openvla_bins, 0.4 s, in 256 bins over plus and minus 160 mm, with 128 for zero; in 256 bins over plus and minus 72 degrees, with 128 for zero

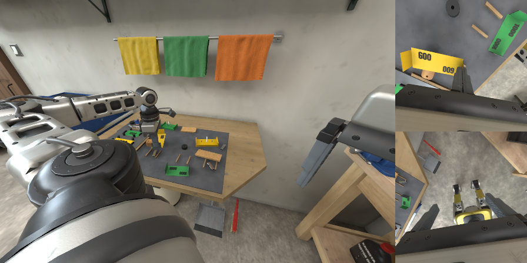R 181 89 136, 0 84 54, 56 44 -70, 110. L -182 53 576, 0 85 53, 8 53 -85, 0. Base. Head 56 32. Camera 429, 0 -84 -54

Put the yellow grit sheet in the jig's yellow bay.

128 128 128 128 128 128 255 70 102 145 126 80 96 1 128 128 128 128 128
